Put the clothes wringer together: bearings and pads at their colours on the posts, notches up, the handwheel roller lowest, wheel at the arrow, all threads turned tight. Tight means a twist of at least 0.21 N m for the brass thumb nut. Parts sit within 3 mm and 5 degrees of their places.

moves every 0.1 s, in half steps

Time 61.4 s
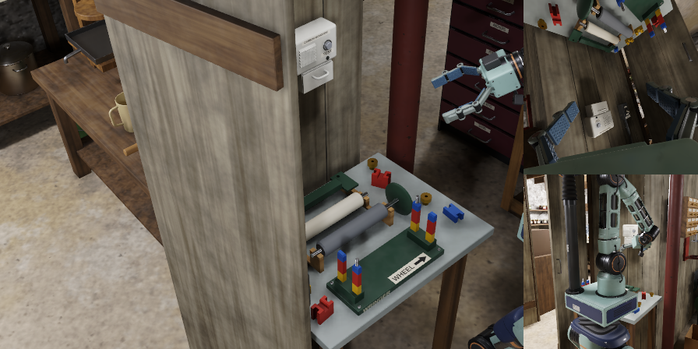C541 R592738586410545502497498400138e673646524

hold
E500502
E501506
E502508
hold
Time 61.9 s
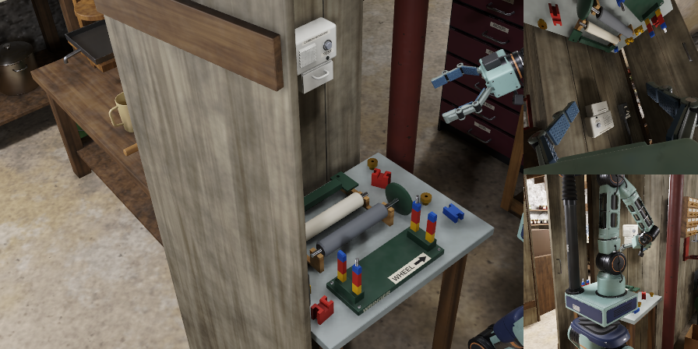C541 R592738586410545502497498400138e673646524

hold
hold
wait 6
Re508500502
hold
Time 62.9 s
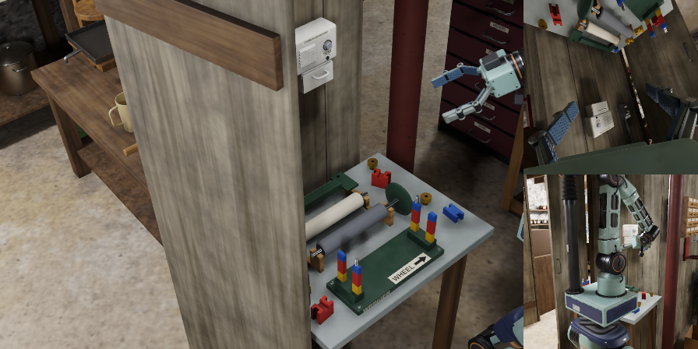C541 R592738586411545502497498400138e673646524

hold
Re510500503
hold
hold
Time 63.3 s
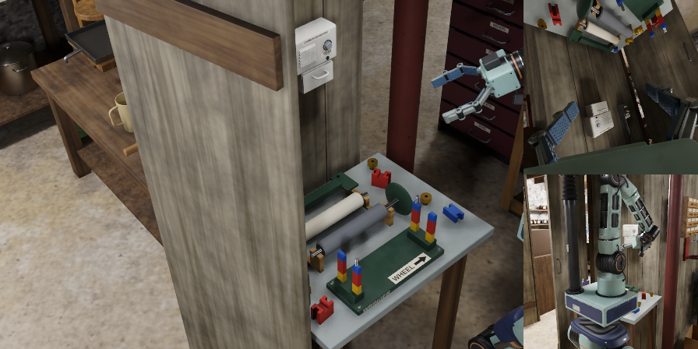C541 R592738585410544501498498400138e675646525

hold
hold
B499501500
B497504500
B494509500
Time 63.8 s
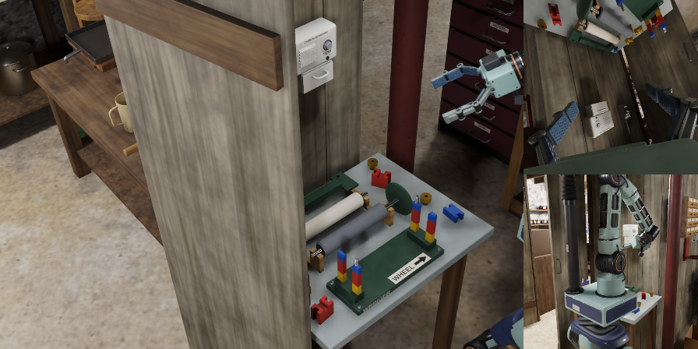C541 R591738585410545502497498400138e675646524

B491514500
B488518500
B486522500
B483526500
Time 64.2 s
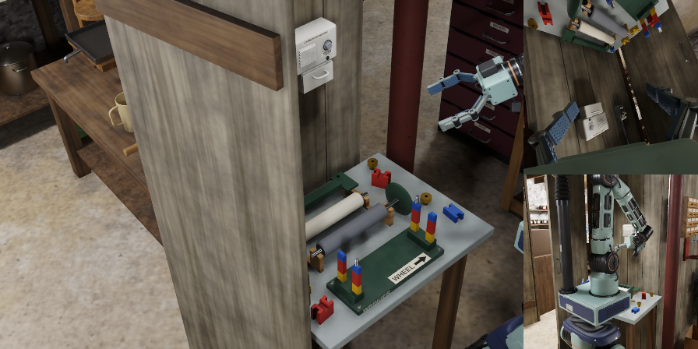C541 R587738577410545502497498400138e670646516

B481529500
B479532500
B477534500
B476535500
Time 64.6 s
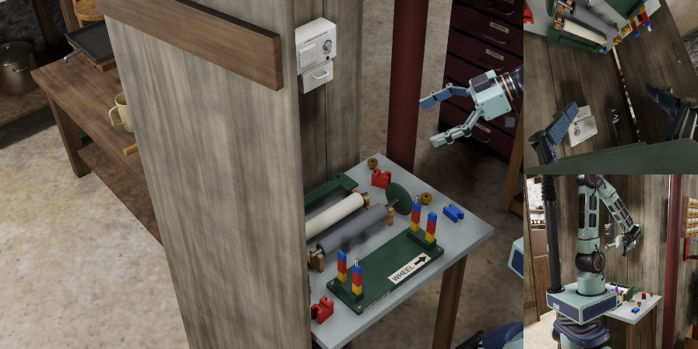C541 R580738564410545502497498400138e663646502

B476536500
B476536500
B476536500
B476536500
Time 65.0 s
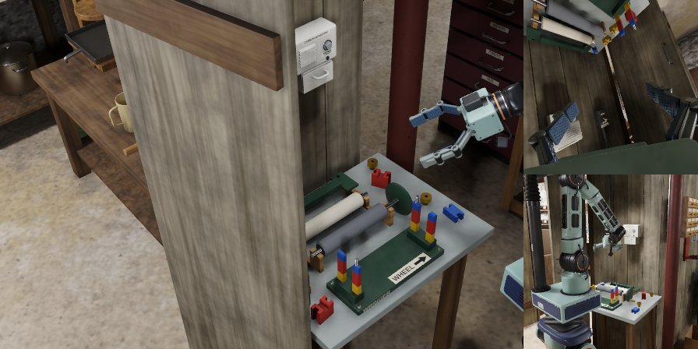C541 R571738547411545502497498400138e654646485

B477535500
B478533500
B480530500
B482527500
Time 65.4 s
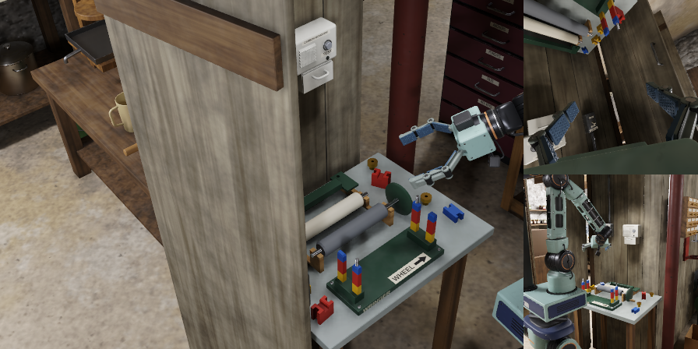C541 R562738530411545502497498400138e646646469

B484524500
B487520500
B490515500
B493511500
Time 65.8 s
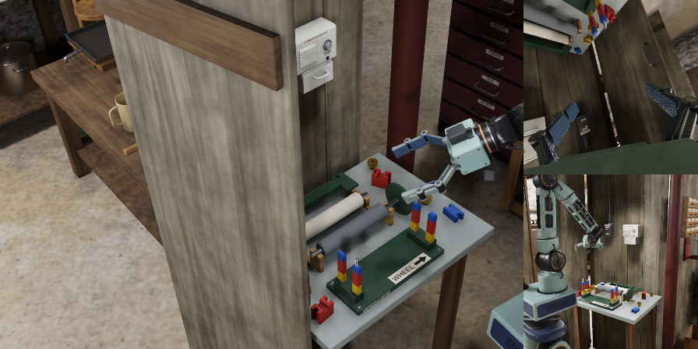C541 R557738520411545502497498400138e641646459

B496506500
hold
hold
hold
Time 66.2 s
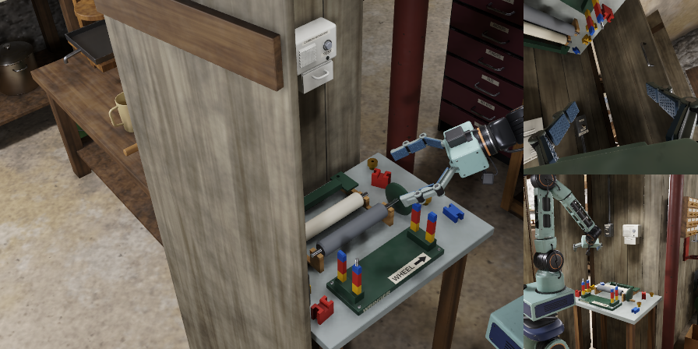C541 R556738518411545502497498400138e640646458

hold
hold
R499500497
R496502491501494498500
R488504480502486497500
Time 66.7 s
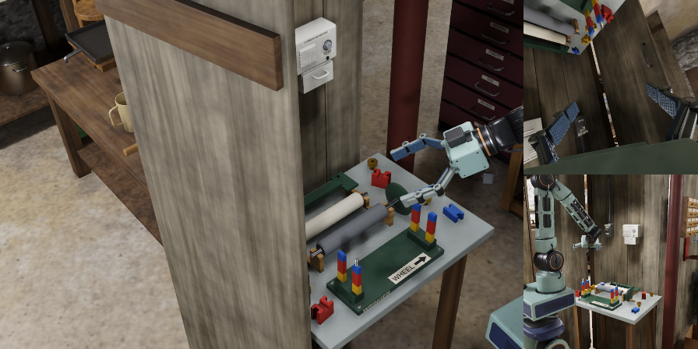C541 R556738517411545500499499400138e640646458

R482508467504478493500
R478512453505470491500
R478514442506462490500
R479518431505452487500
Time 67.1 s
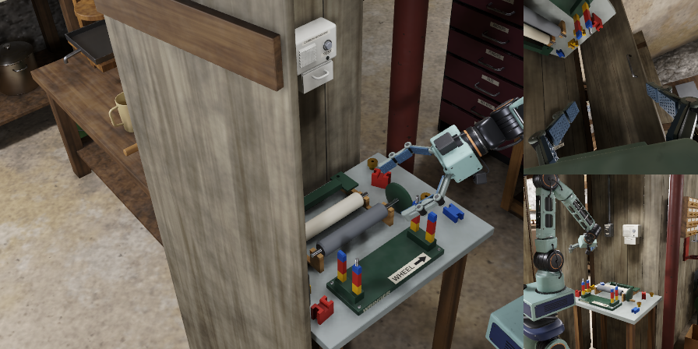C541 R552740509414550486517501401138e637646461

R484522422506446485500
R490526415507440483500
R502524414508436482500
R515524416509432480500e473506533
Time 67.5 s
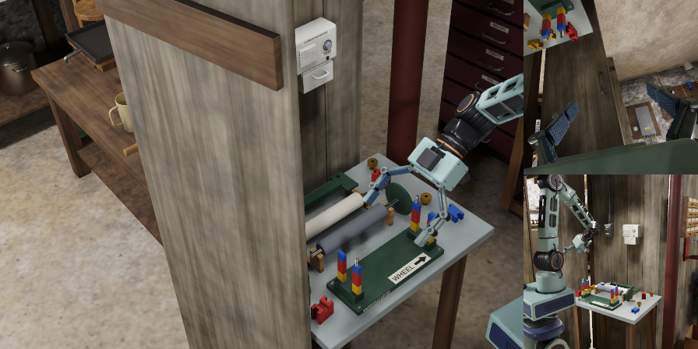C541 R549746489438563452562501421138e630646466

R524524424509428480500e473508540
R536522431512420479500e470510545
R537514450513420480500e471512543
R540508470515424481500e472514542
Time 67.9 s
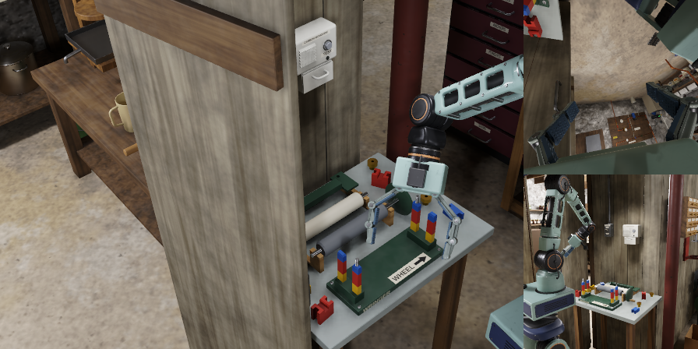C541 R556750475482574435594494467138e624648474

R534502492518428485500e475516541
R525494512521428487500e478516543
R513486530524434490500e481516542
R499480543528440495500e484516541
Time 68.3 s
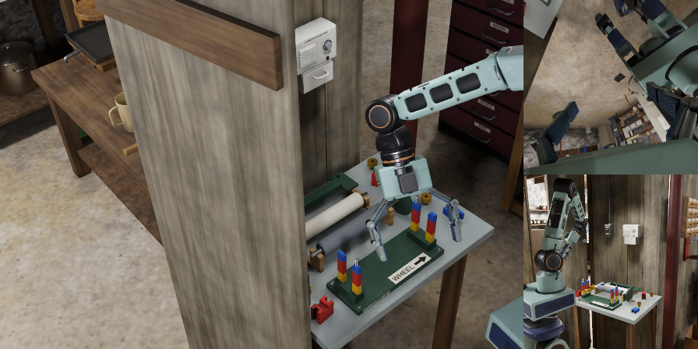C541 R562749477523583450597485518138e619652484

R486472554531446499500e489516540
R472462562532452504500e489516540
R459454564532458509500e493516537
R455448564533466511500e497518535
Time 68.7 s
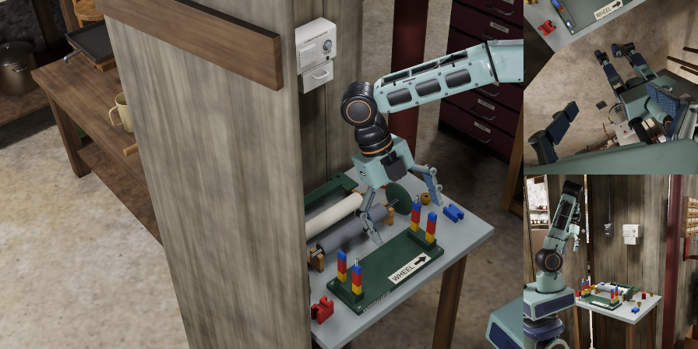C541 R556741490534592481585479548138e617655492

R454442562532474513500e499516531
R454438557528480516500e500514530
R458440555525486516500e501514528
R464442549522490514500e501512523
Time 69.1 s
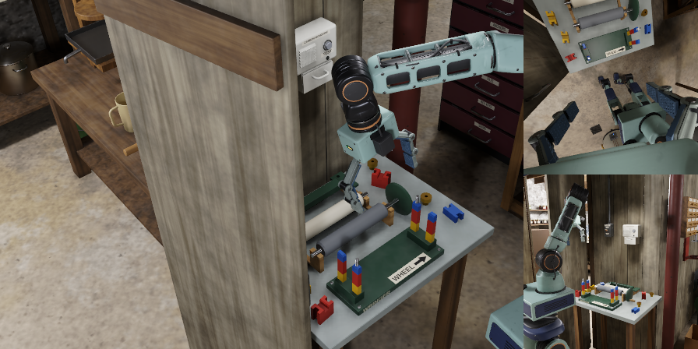C541 R547728503524597507579476556138e617659499

R469446542520494513500e501510519
R475452536518496512500e503508515
R483462530513498510500e505508512
R489472519508498507500e504506509
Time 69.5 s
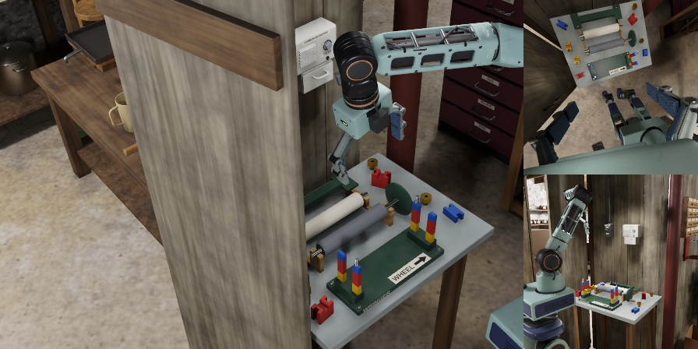C541 R541718511515597519579477556138e618661503

R493484512504500505500e502502505
R497494505e502500501
R499500502502500501500e501500498
hold
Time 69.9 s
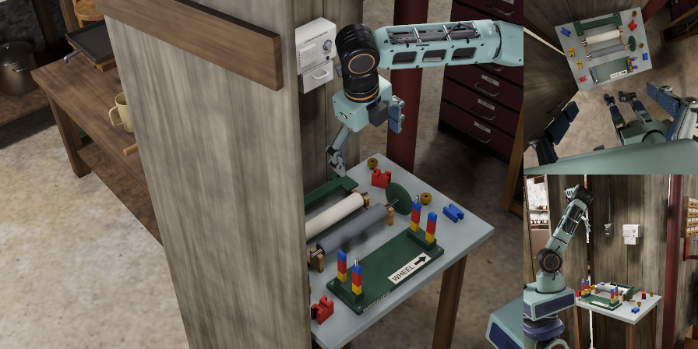C541 R540715513512597521580478556138e618661503

R501500498
hold
R500504500
R500516500e499518502
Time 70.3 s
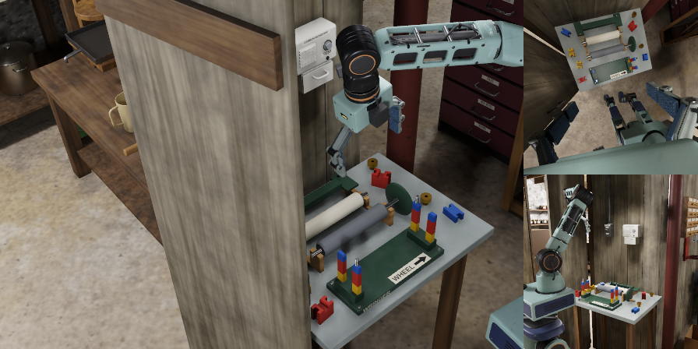C541 R540715513512597522580477556138e618661503

R500532500e499534502
R500544500e500542500
R500552500e500542500
R500550500e502542501
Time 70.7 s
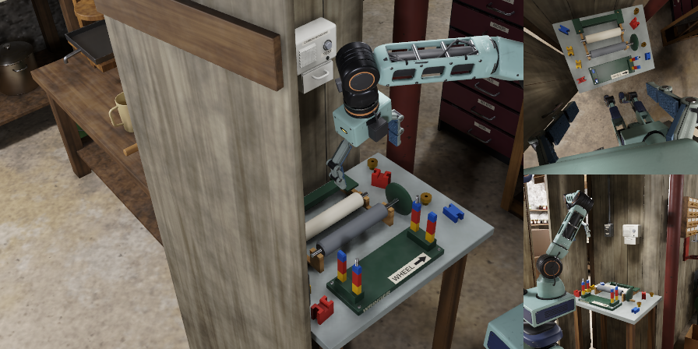C541 R540724513512597522580477556138e618669504

R500542500e500540500
R500538500e500542500
R500540500e500542500
R500542500e500542500
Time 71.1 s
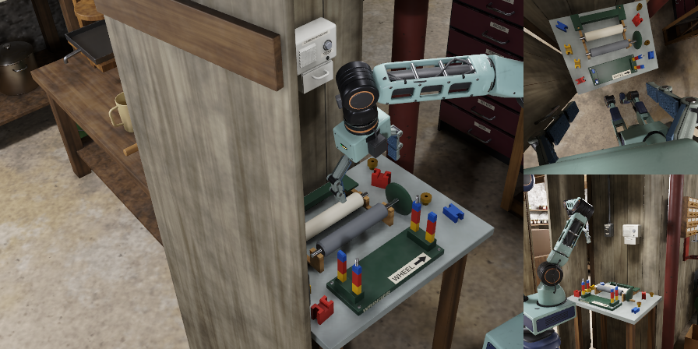C541 R540734513512597522580477556138e618679504

R500540500e500540500
R500540500e500540500
R500538500e500540500
R500530500e498540499
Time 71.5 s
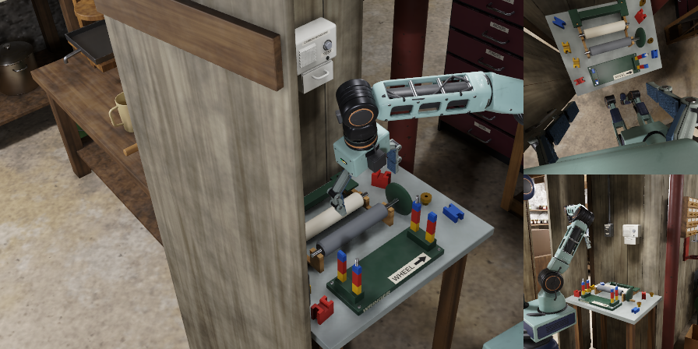C541 R540743513512597522580477556138e618688504

R500516500e497528498
hold
hold
hold
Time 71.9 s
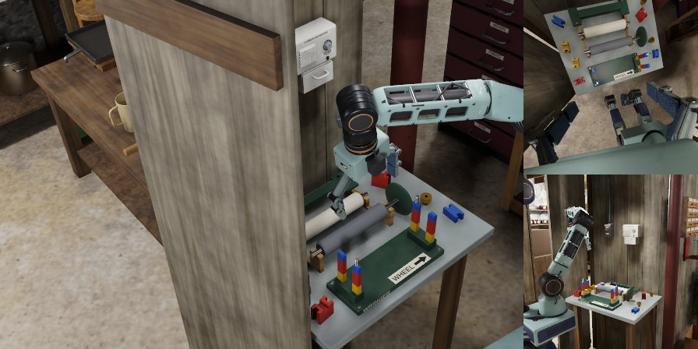C541 R540744513512597522580477556138e618691503

hold
R497504501500500500494
R486518504501500503500
R470536509503500506485
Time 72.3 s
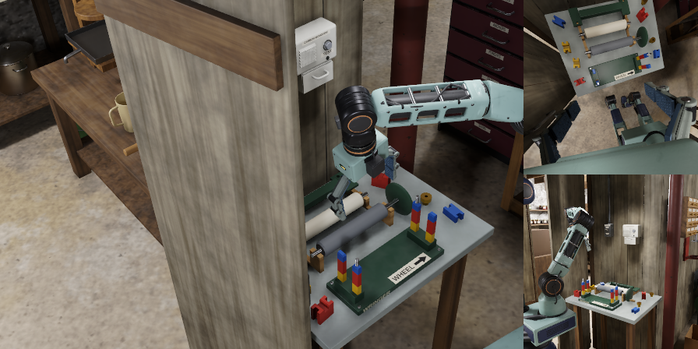C541 R540745513512597522580478556133e618691504

R452556512504500509500
R438572516506502510482e467526523
R430582518507502513500e463532525
R430584518507502516481e464532523
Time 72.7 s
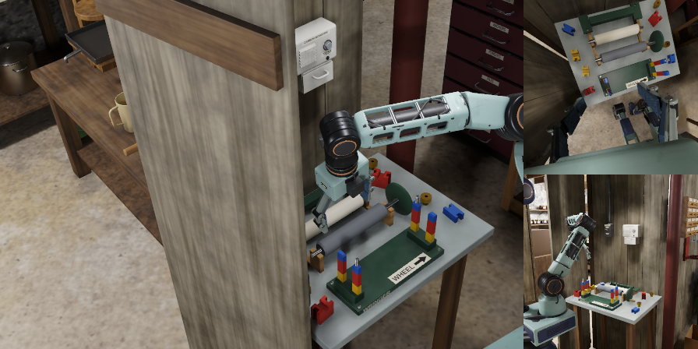C541 R527761517505596526582481554109e610697508

R433580518507500516500e463532521
R430580518507500516482e460534519
R430582518507502516500e459536516
R430582518507502516484e457538515
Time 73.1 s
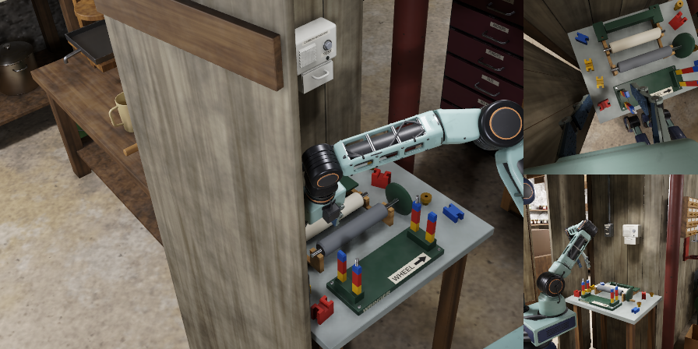C541 R512779521496595532585487552085e601705512

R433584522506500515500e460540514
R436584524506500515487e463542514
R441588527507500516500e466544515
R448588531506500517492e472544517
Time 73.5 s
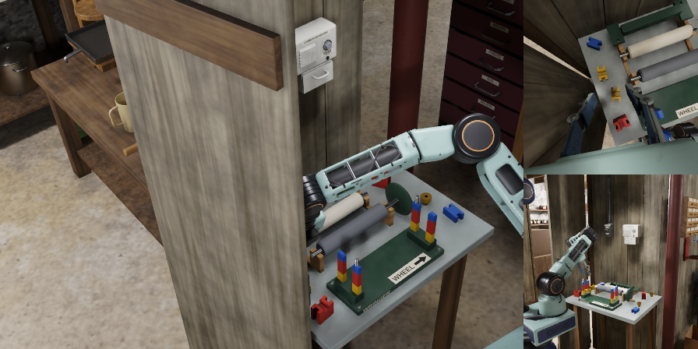C541 R498798526487592536586492550066e591714515

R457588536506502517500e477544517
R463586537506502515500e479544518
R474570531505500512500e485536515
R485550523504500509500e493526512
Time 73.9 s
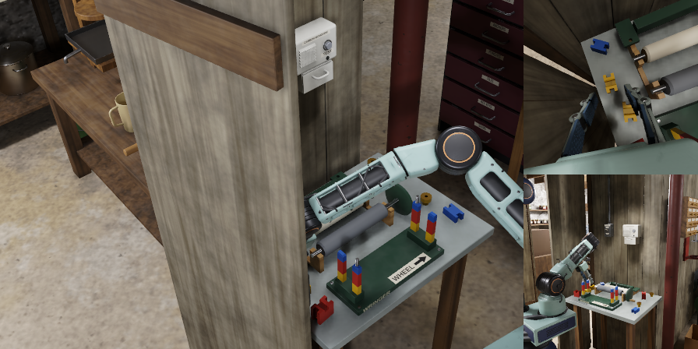C541 R490816533479589540587499549061e586724518

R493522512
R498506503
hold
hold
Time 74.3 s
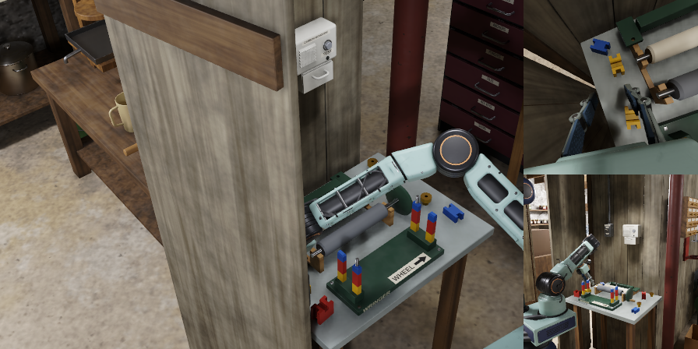C541 R489819535477588541587500549061e586726519

hold
hold
R500500516
R500498532
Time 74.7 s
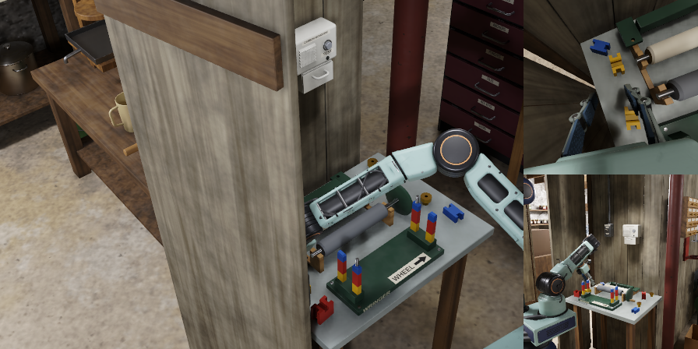C541 R489819536477588541587500549061e586726519

R500498550502500501500
R497498558
R498500554
R500500537
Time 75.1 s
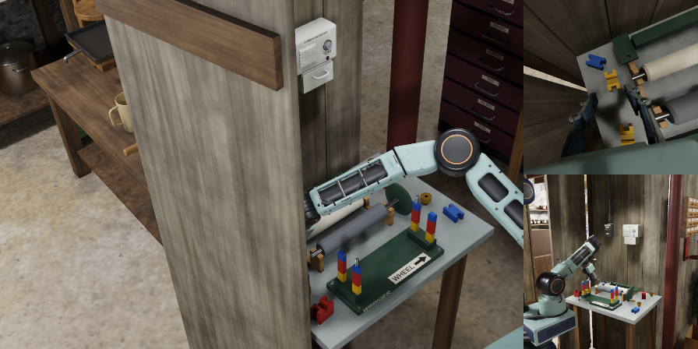C541 R489819547477588542587500549061e587728522

R499498518
R500498504502500501500
R500500500
hold
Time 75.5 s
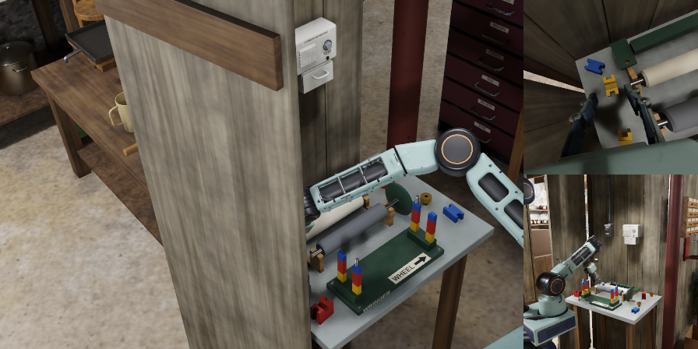C541 R489819550476587542587500549061e588728522

R499502502500500500490
R496512507
R492524514500500500481e493524508
R489536519e490534510
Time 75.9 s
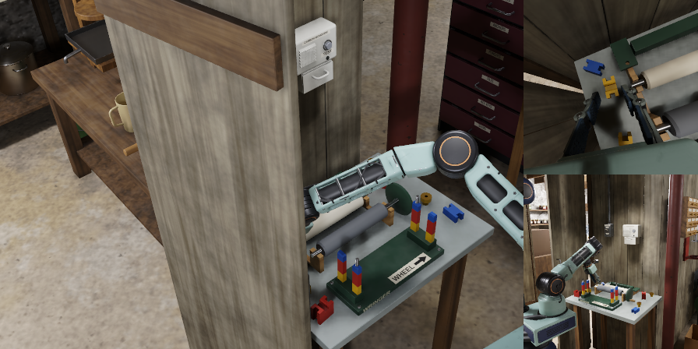C541 R488821551476587542587500549044e587730523

R488542521500500500495
R489538519
R492528514
R496514507
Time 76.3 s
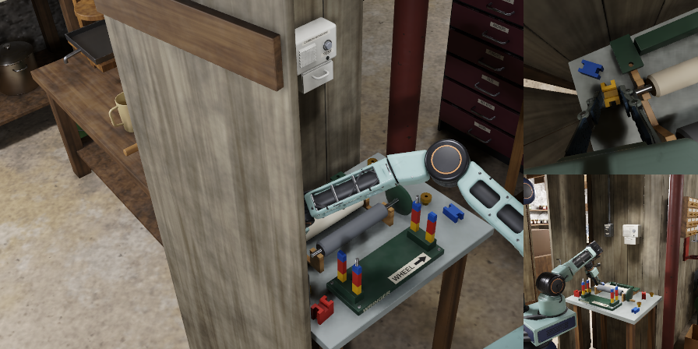C541 R486829555477588542587500549039e584737524

hold
hold
R500500500500500500461
hold
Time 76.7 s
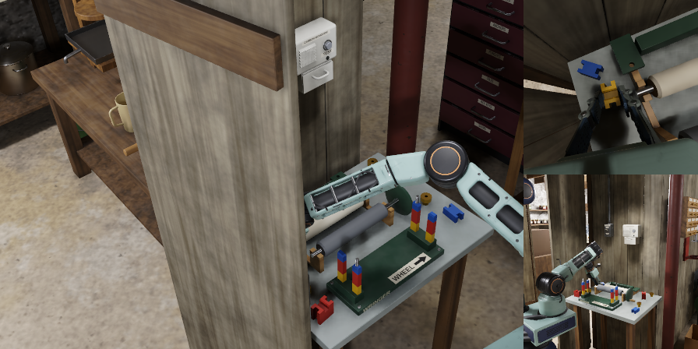C541 R485830556476587542587500549033e584737524

hold
hold
R500496500
R500480500
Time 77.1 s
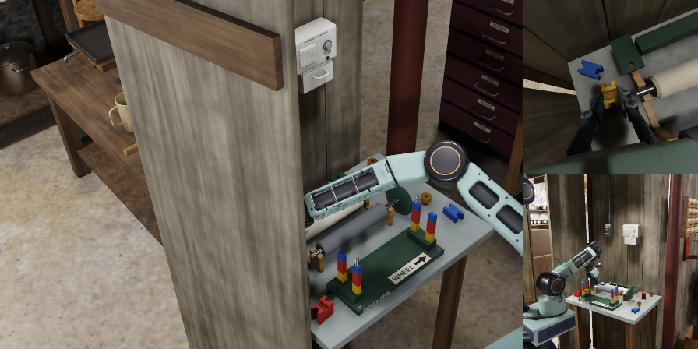C541 R485829556476587542587500549029e584737524

R500458500500498500500
R504432497
R508414493500498500500e525456496
R528416479500496500500e541446500
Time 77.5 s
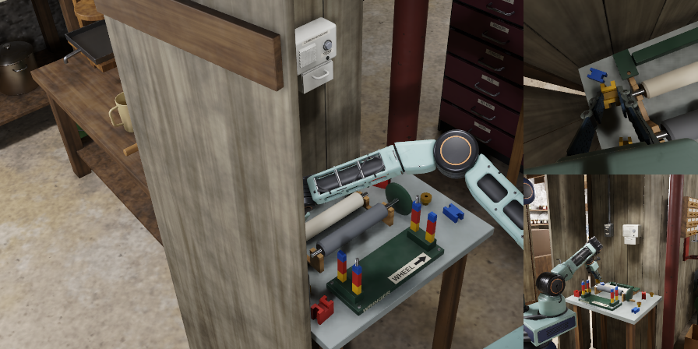C541 R487813554475587542586500551029e587730523

R549430461500496500500e554436498
R562442450500496500500
R570452445498496499500
R571458443498496499500
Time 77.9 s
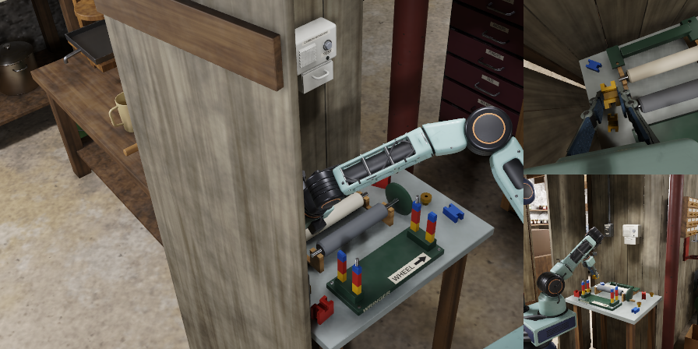C541 R501801543473587541584501554029e601714521

R571456443499496497500e563442482
R572456441499496497500
R571458443
R571458443498498499500e566446464
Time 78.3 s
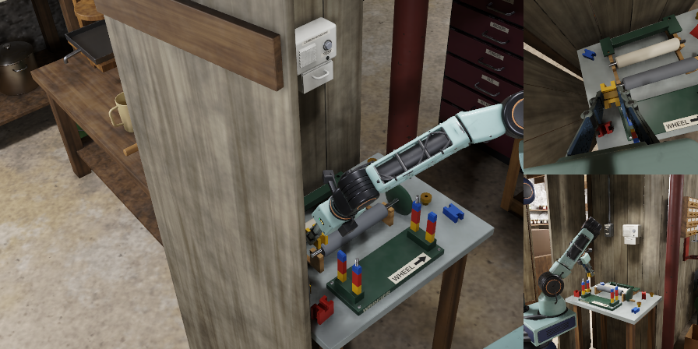C541 R515792532472587541583500556029e615700515

R571458443498496499500e569452463
R572458444499496497500e570454457
R566464447499496497500
R546492464
